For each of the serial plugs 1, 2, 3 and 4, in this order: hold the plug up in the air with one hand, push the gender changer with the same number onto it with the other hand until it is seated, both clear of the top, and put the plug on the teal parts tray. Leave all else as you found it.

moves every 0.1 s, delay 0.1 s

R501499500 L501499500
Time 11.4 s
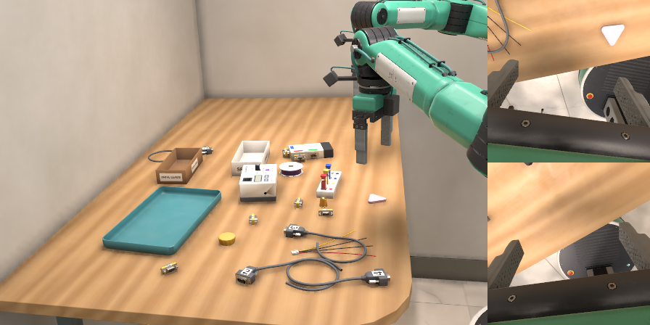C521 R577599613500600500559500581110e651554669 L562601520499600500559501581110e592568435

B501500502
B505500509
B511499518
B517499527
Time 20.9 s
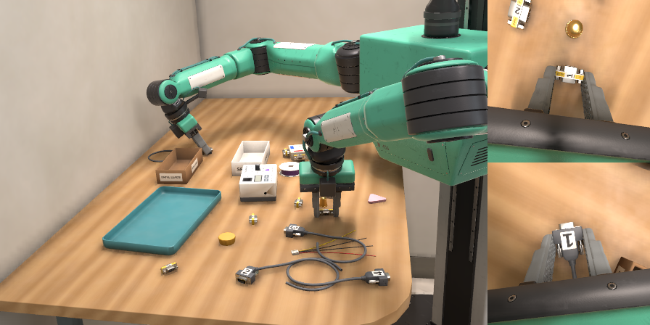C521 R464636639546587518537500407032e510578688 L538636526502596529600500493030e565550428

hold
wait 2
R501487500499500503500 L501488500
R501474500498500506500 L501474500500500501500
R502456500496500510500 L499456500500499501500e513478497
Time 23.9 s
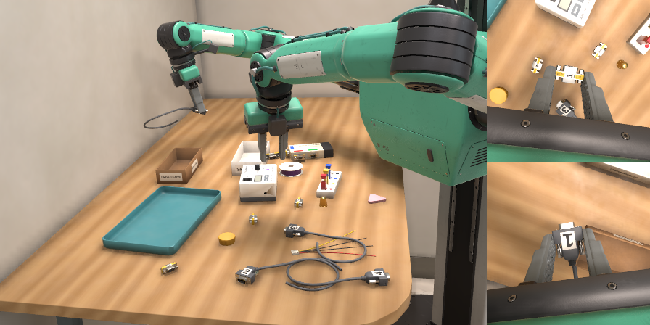C521 R463602629524597504525498403032e514570691 L507603531495596528598499521030e562534439

R505482419501548491500 L442485510500484501500e476499535
R503493434499537492500 L444485512500485502500e476500537
R502500444496530493500e480493478 L454489516500488502500e479502534
R501498443495529494500e481496479 L470493517500493501500e484503528
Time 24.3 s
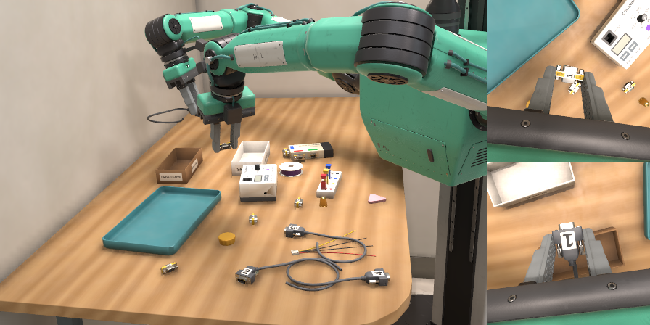C521 R464596598532594490466501406032e503551678 L483597535488596526591499542030e552533453

R502498441494529494500e484494480 L485497511e490503518
R503497439494529494500e486490480 L496498504e496502508
R504498441494528495500e487491480 L501498500e498502502
R504498443494527496500e488491480
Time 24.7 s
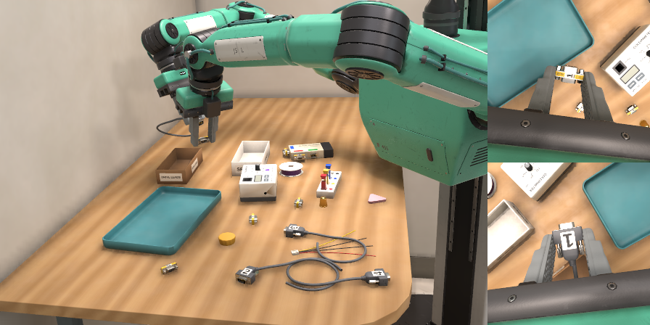C521 R464596574532590470431500428032e497547670 L474595540486596525588500547030e548534461

R505499452495521497500
R508500464497512499500
R507499479498505500500
hold
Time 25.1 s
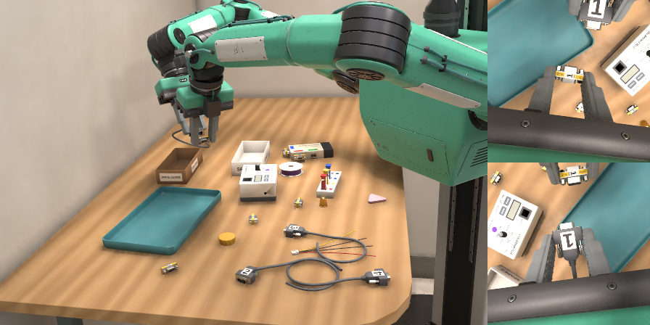C521 R466595555525587457413500451032e493543663 L474595540486596526588500547030e548534460

R502499498
hold
hold
hold
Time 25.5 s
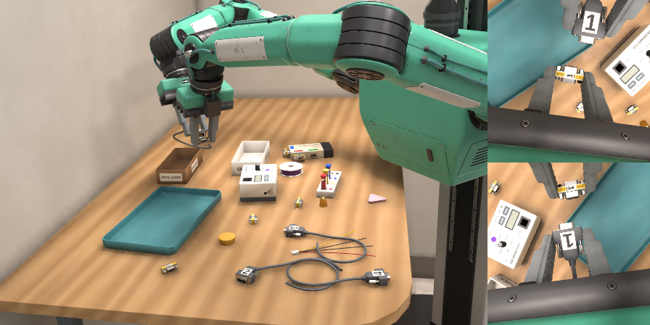C521 R467595553524586456412500452032e493543662 L474595540486596525588500547030e548534460

hold
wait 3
L502499506500499501500
L503499513
L502499515500499501500
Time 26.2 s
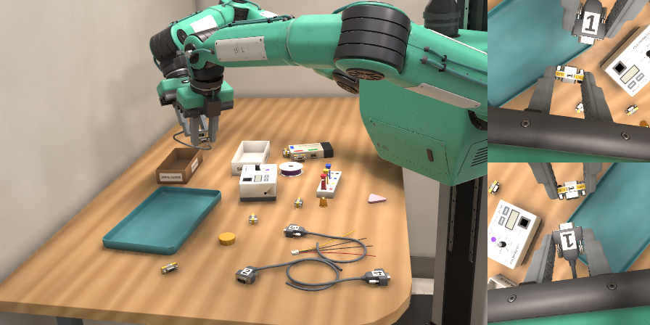C521 R467595552524586456412500452032e492543662 L474595541486596526588500548030e548534461

L501499512
L500499508
L499499505
L499499504
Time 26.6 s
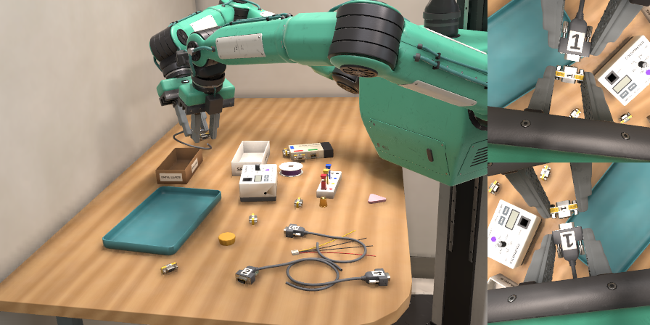C521 R467595553524586456412500452032e492543662 L474596546485596525587501549030e546533464

L499499504
L499498505
L498498506
L497498507
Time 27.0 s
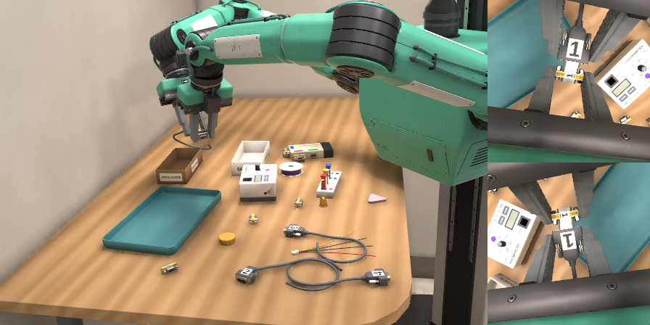C521 R467595553524587456412500452032e493543662 L473596548485596525587501549030e545534466

L497498508e496501510
L497499510
L497498510
L498498508
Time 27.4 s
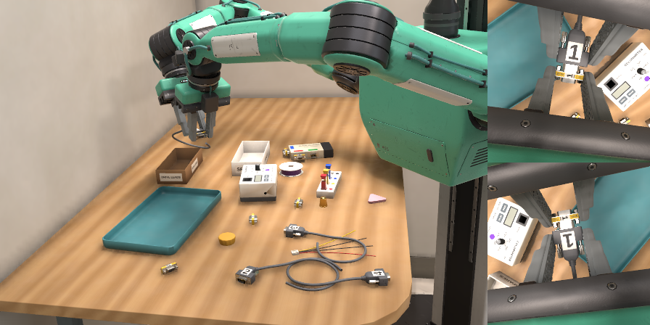C521 R466595554523587457412500452032e493543662 L472596550486596524587501549030e545534469

hold
L501499502
L503499498
L505499495502500501500
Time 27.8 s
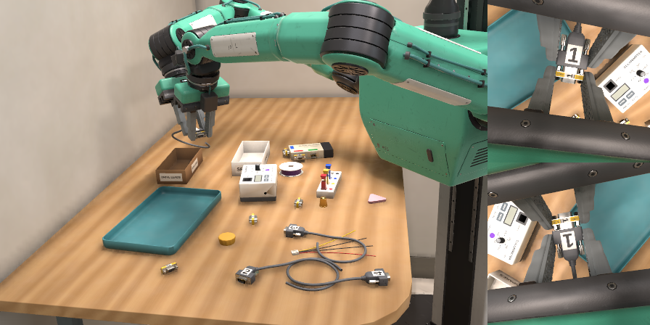C521 R466595554523587457412500452032e493543662 L472596550486596524587501549030e544534470

L505499494
hold
hold
L502498498
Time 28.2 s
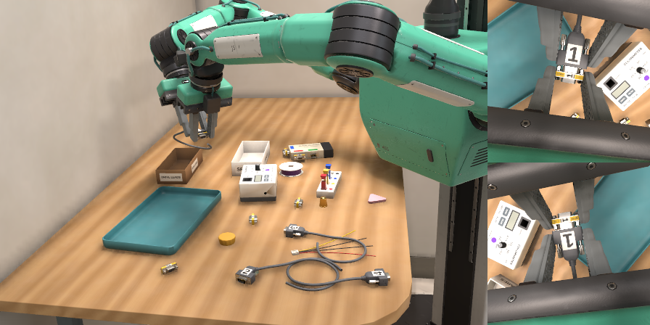C521 R467595552524586456412500452032e492543662 L473596549485595526587501549030e545534467

hold
L502498498500500500514
hold
hold
hold
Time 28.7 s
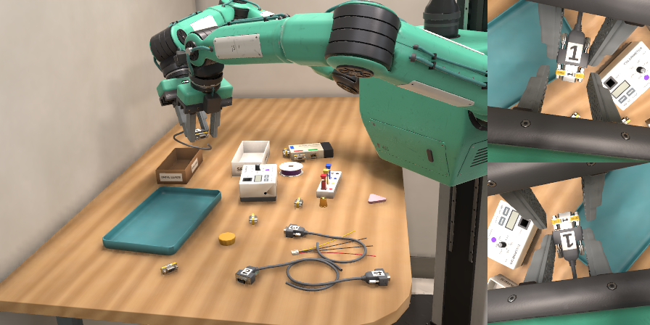C521 R467595553524586456412500452032e492543662 L473596548485595526587501549044e545534466

R500499501 L502499498500500500506
R494499507500503500500 L507497489
R486499509500507500500 L513494478500498500500e510494481
R477501496500518500500e496505498 L519492464501491500500e521487468
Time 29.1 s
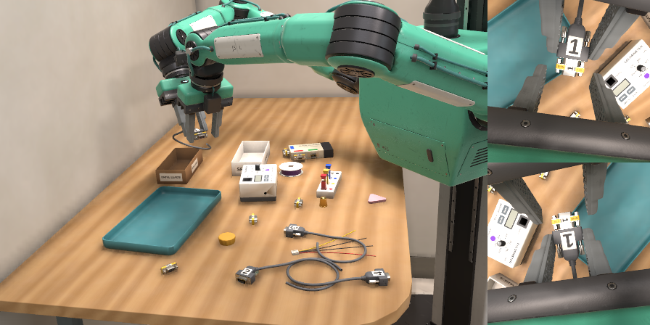C521 R466596554523586455412500453032e493544663 L474595547485596525587501549050e546534465

R471503477501528500500e491497485 L524494453502483501500e530483460
R471505463501533500500e488487473 L522499451503474502500e534481463
R473504457500535501500 L518503456504467503500e533478473
R473503456500535501500e486483461 L515505463504463504500e530474485
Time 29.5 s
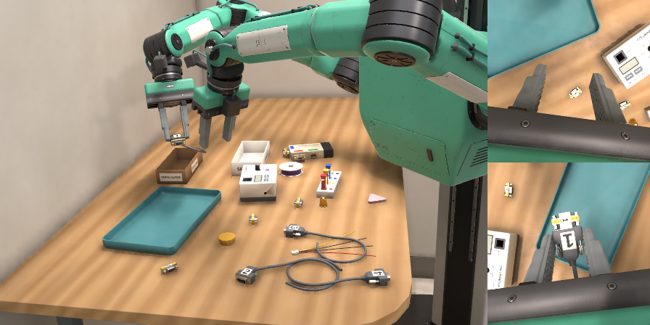C521 R455597547508587451401501486032e490542658 L482594529478595524574501568050e558526450

R473503457499535501500e485485456 L514506466503462504500e528471495
R473505457499535500500e484488451 L514507466502462504500e525469504
R473505456500535501500e486486444 L514507464501462504500e522469510
R475511456500533501500e486494440 L514507464501463505500e519471516
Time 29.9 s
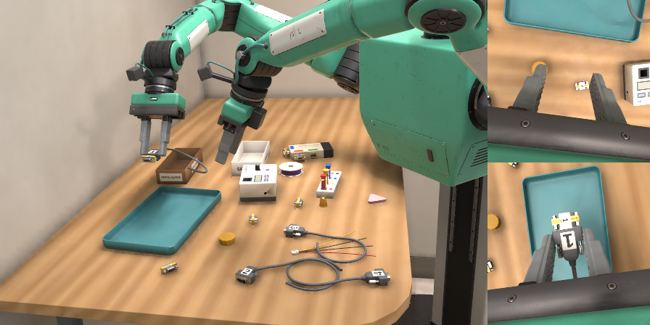C521 R443599529483587453407500536032e485535641 L487597514462592511528500596050e571514447

R477520459500531501500e488499439 L514507464500462505500e515473522
R483534470500524500500e487513452 L513507465499462505500e508483517
R489544482500515501500e486524467 L513506466499462505500e501494508
R495542492499507501500 L513508466498463504500e495504499
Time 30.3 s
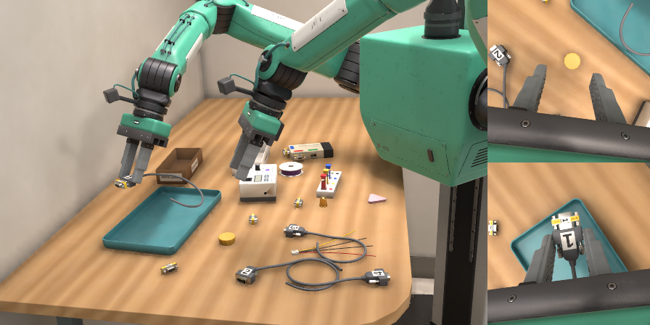C521 R434608513465587465429500571032e480535618 L493600499456589488474500597050e578503454

R499529497 L513507467498465504500e491510494
R501513500 L511505475498472503500e491513491
R502504500 L508503483498481502500e492509496
L505502491499491501500
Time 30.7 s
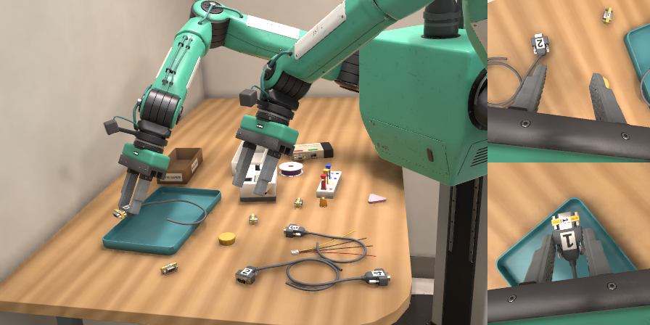C521 R432621511462586467434500575032e477542614 L497603486462586466432499574050e576505452

L502499497499497500500
L501499500
L501499501500500500500
hold
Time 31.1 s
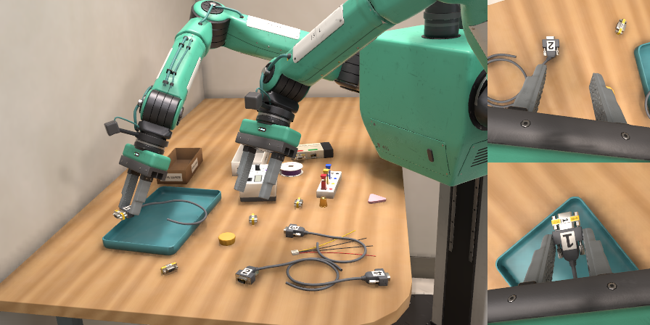C521 R432621511462586467434500575032e477542613 L498604484465585461426500568050e575506452

L501499500
hold
hold
R502498501
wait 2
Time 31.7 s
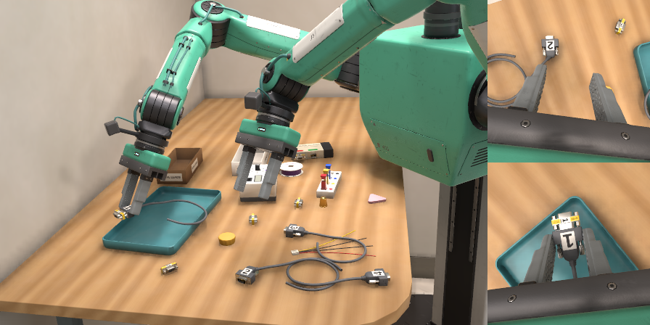C521 R432621511462586467434500575032e477542614 L498604484464585462426500568050e575506452

R501499500
hold
R502503500
R503511501500501499500
R504521501e495516498
R504527501e492526500
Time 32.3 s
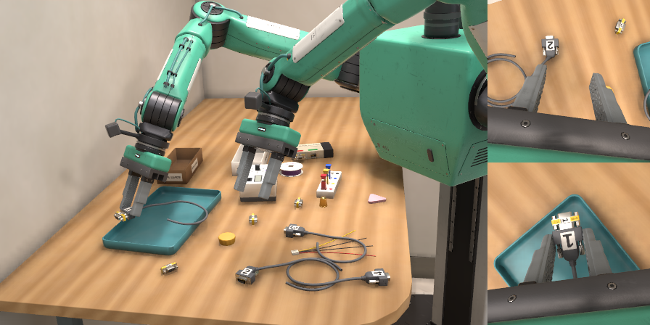C521 R432623511462587467434500575032e477543614 L498604484464585462426500568050e575506452

R503526501
R502519501
R502511500
hold
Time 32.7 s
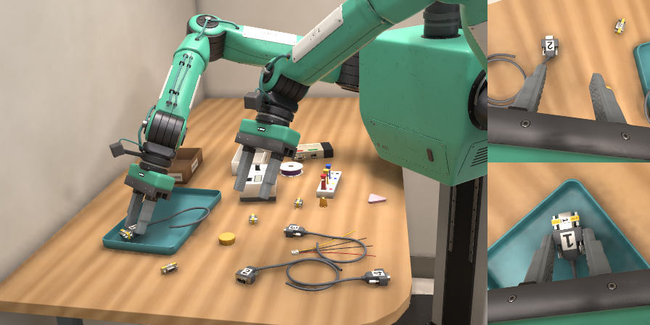C521 R433634511463587467435500576032e474550614 L498604484465585462426500568050e575506452

R501500499500500500511
R501499500
hold
hold
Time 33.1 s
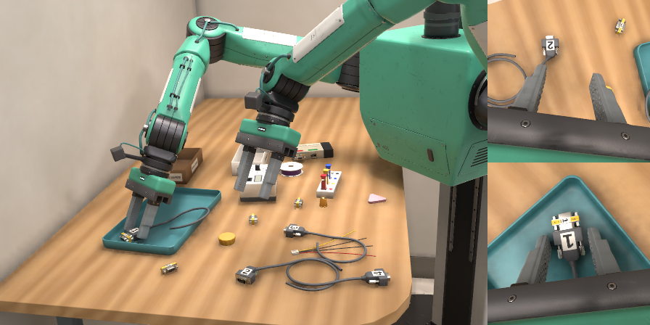C521 R433635511463587467435500576043e474551613 L498604484464585462426500568050e575506452

hold
hold
R501487500500500501507 L507500509501506499497
R502473499501499501500 L514501521502512497497
R507455495501497500500e505482500 L523502536503520496500
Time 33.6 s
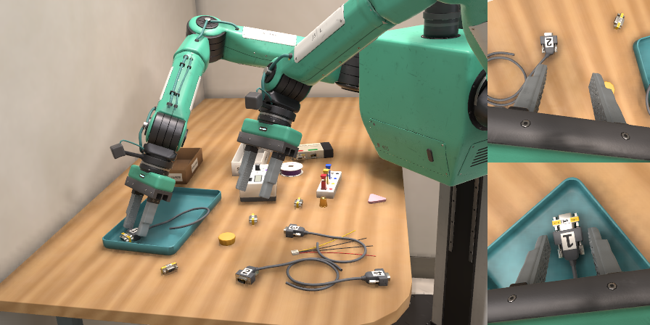C521 R433632511462587467435500576050e474551614 L500604487464586464430500572047e576506452

R513447490501495499500e507478499 L529502546504526494500
R524452479502489498500e506481491 L532503551505529493500e501503495
R535466468504483497500e503489481 L533503552504529492500e497504497
R543482461504479497500e500496472 L532504553503530492500e492506500
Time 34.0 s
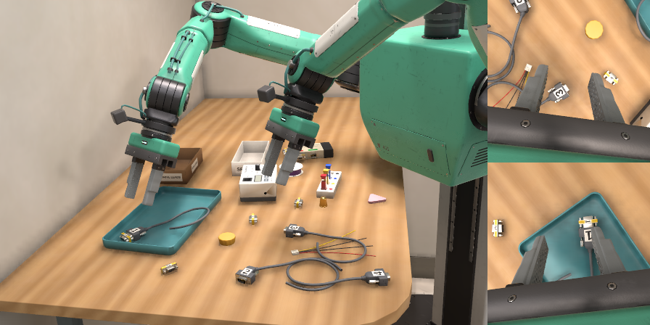C521 R440613505468588465426500567050e477542614 L511605506462591483461500592047e577506450

R548493459504478497500e500501468 L533505553503530491500e487509502
R551499462503481498500e501501468 L532506553502530491500e482510507
R555500466501486500500e503498470 L531509552501529492500
R559500474499492501500e505493476 L523524546500525493500
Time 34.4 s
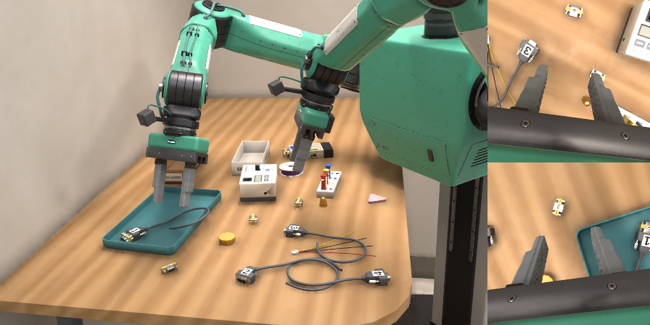C521 R460610489482591463410500544050e478540602 L524608527469595500503500600047e573508452

R561500480496498502500e507488479 L513538536499519494500
R562503485494504502500e510484479 L503539521499511497500
R561508487493508503500 L498528509500504499500
R550519483493509503500 L499514502
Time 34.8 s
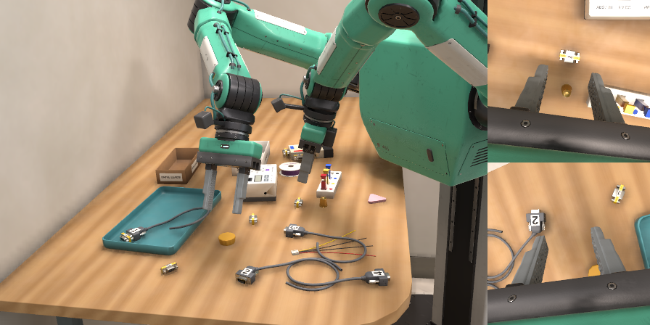C521 R485612481479588457410499543050e481535593 L528621540477597505526501597047e560515461

R535530478494508503500
R516531481
R502523486
R497512494499500500500
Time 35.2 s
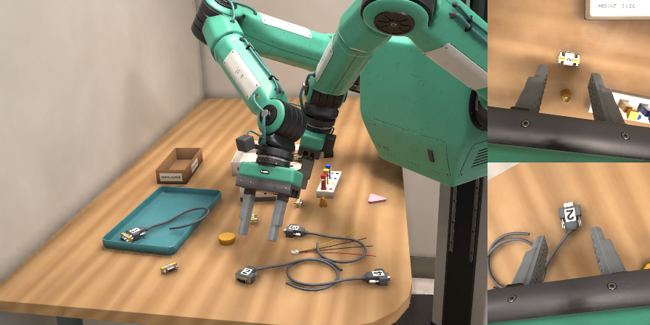C521 R497623473472584454414499551050e484536579 L528624540477597506526500597047e558517462

R499504499
hold
hold
R497505496e501503494 L500508500
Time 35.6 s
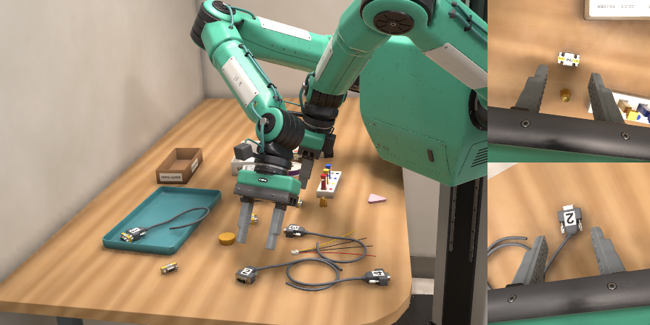C521 R497625472472584453414500551050e484539577 L528624540477597506526500597047e558517462

R493513491 L498518500
R491521487 L497526501
R491523487 L496528501
R493519489 L497523501
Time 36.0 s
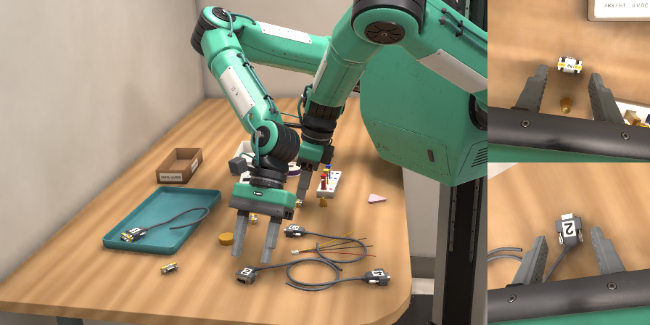C521 R494631468472584454414500551050e484542574 L527632540477597506526500597047e554521464

R496512493 L498515501
R499505497 L499507501
hold
R501499500
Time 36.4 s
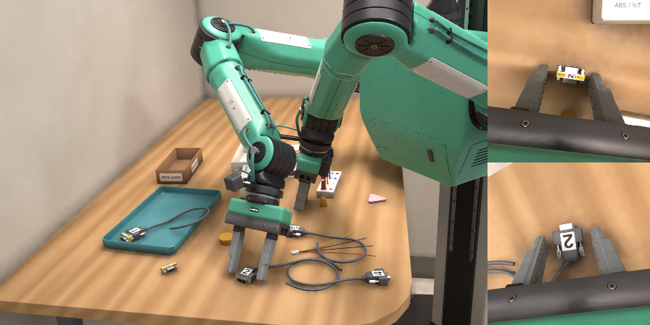C521 R492636465472584454414500551050e483547570 L526637540477597506526500597047e550525465

R500499500500500500460 L500501501500500500460
R500499500500500500460 L500501501500500500460
R501499500500500500460 L500501501500500501460
R501499500499500500490 L501501500500500501490
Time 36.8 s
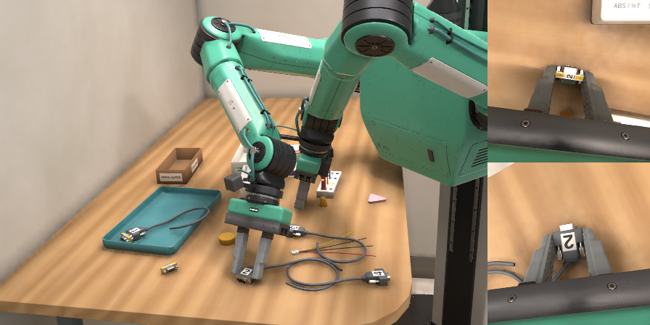C521 R492636465472584454414500551032e483547570 L526637540477597506526500597030e550526465

R501499500499500500490 L501501500500500500490
R500499501500500500490 L501501500500500500490
R501499501
hold
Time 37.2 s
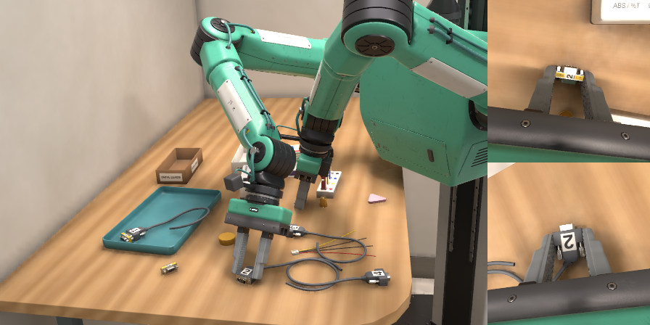C521 R492636465472584453414500551032e483548571 L526637540476597507526500597030e550525465

hold
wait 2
R501496501e501496499 L500497500e501497502
R503492503 L500492500e504494501
R506489506 L501484501e507492497
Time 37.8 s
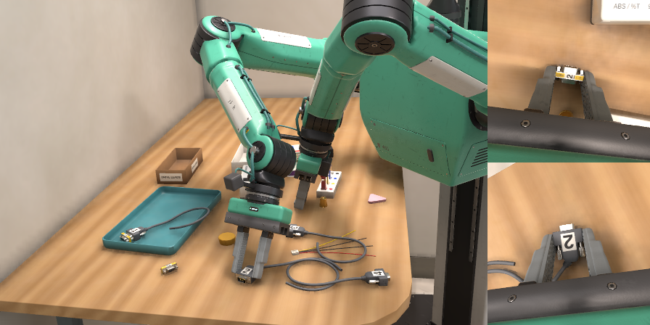C521 R492635465472584453414500551032e483547571 L525636540476597507526500597030e551525466

R508489510 L502477501
R510489512 L501473500
R510490513 L501471500
R510490513501500499500 L500470500
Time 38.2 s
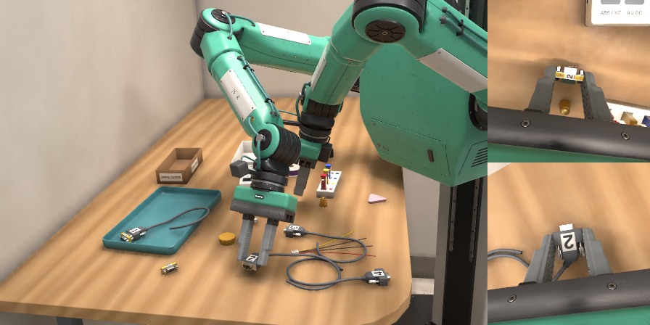C521 R495631469472584453414500551032e483543573 L525627540476597506526500597030e555520464

R510488512502500499500 L501471501
R508483510504500498500 L501472501e512489494
R505479508506500497500 L501474500
R502474506507500496500e505484505 L500477500
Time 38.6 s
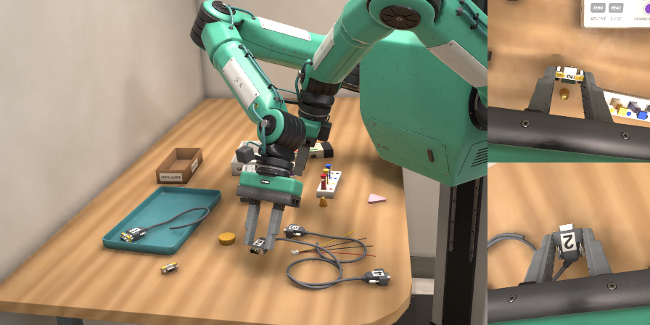C521 R498625474474586457414500551032e484539577 L526615540476597506526500597030e560515460

R500471504507500495500e505486504 L501481500
R498472503507500496500 L501486500
R498478503505500497500 L501491501
R499487502 L500495501
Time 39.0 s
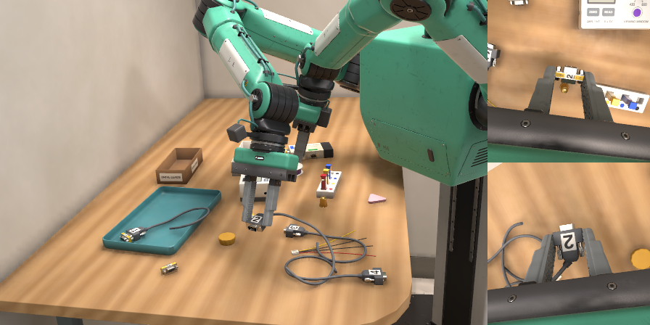C521 R498614476479591465414500551032e485533579 L525609540476597506526500597030e564512458

hold
R500499501
hold
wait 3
R500500501 L501500501
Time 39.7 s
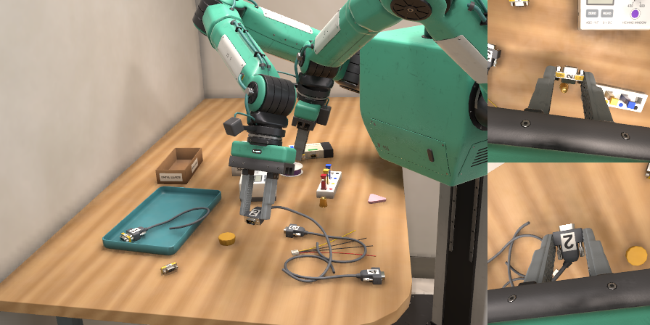C521 R497612476480592466414500551032e486532580 L525608540476597506526500597030e564512458

hold
hold
R501499500
hold
R499504498
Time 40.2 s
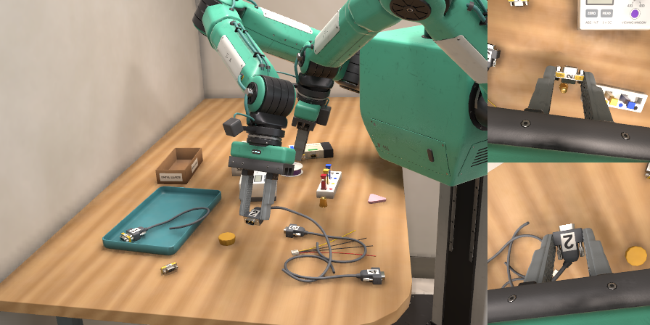C521 R497613476480592466414500551032e485532580 L525608541476597506526500597030e564512458

R496512496499499501500
R493521492498498501500
R491526489497497502500e496517491
R491527487497495502500e496518490
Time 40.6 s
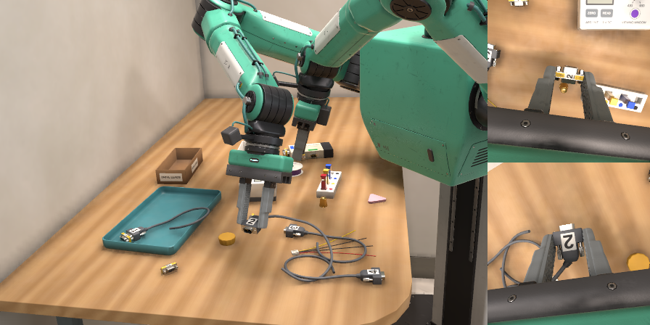C521 R495617474480591465414500550032e484536579 L525608541476597506526500597030e564512458

R493524487496492502500
R497519486496489502500
R501515486495486502500
R507510484495483501500
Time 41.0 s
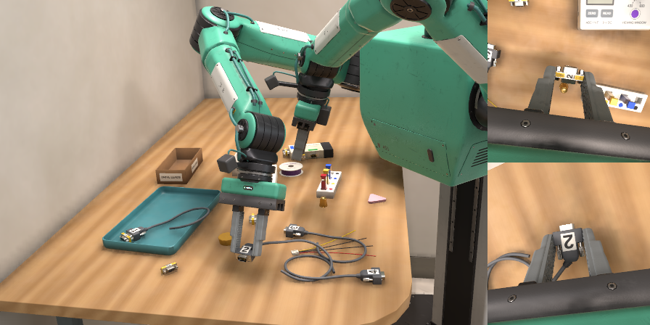C521 R492628469481589458409500541032e483543575 L525608541476597506526500597030e564512458

R510505484496480501500
R514503484497479501500e497515496
R517501485497479501500
R519500486498480500500
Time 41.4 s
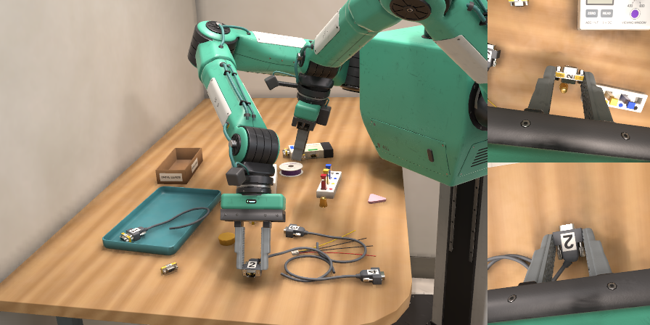C521 R496632462493586450401500514032e481550574 L525608541476597506526500597030e564512458

R520500489499480500500
R520500491500481500500
R521500493500483500500
R521499495500486500500e501511493
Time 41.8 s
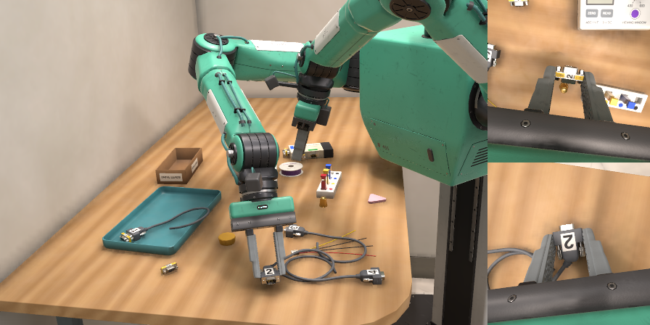C521 R503632457507586449401500485032e480557572 L525608541476597506526500597030e564512458

R520499499500488500500e501507495
R519498502500489500500
R517498504500491500500
R514499504500493500500
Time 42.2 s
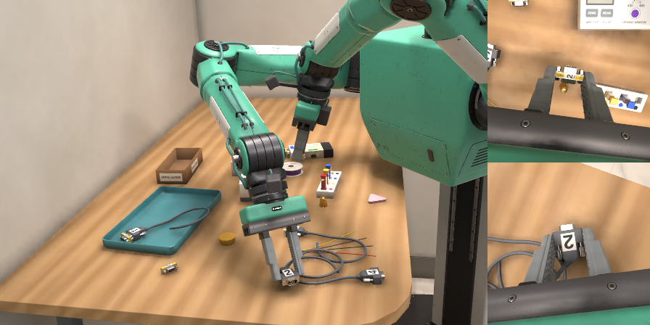C521 R511632456517586451406500467032e480560570 L525608540476597506526500597030e564512458

R511499504500495500500
R508499503500497500500
hold
hold
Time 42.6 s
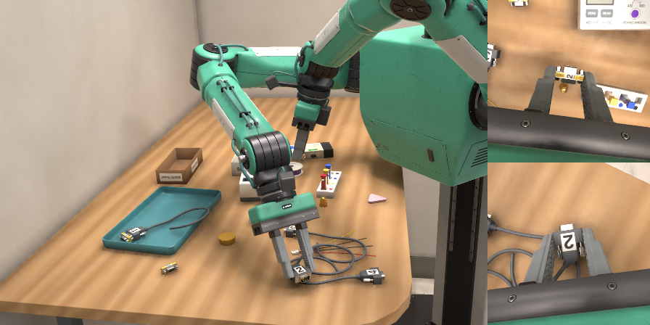C521 R516632457521586453408500460032e480561570 L525608541476597506526500597030e564512458

hold
R501487501502500501500 L508491497499503499500
R501472501505500502500e506481494 L516480493499508497500
R501454500509499504500e511467490 L527467487499514496500
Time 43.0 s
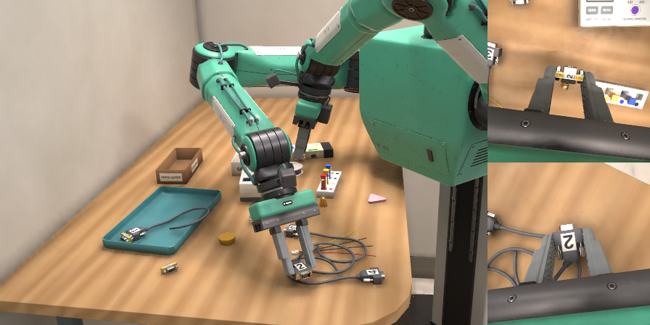C521 R516629457520587454408500460032e480560570 L527606540477597506529501596030e565512458

R501442501512499505500e515461488 L535459483498518495500
R497437508511499505500e513463495 L538454480497520494500
R492442520508499504500e507468509 L536455478497521494500
R482458536502499501500e493481534 L522460470497522495500
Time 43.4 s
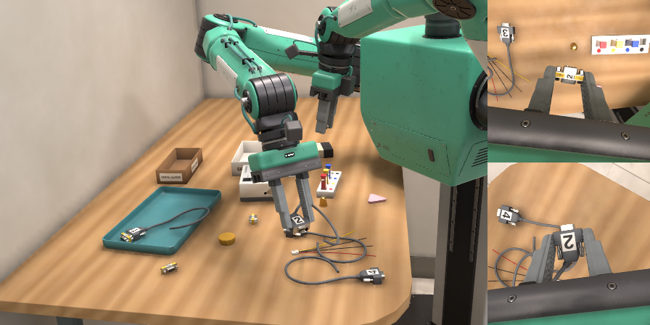C521 R515606459515594468409500459032e485545567 L541589532486599508552500585030e576511445

R475475550497498498500e481497556 L506471460498522497500
R470490558493497496500e475512571 L484490455499519499500
R469496560491496495500e477520577 L467507454501514501500
R470499559490497495500e483525577 L459518456502510502500
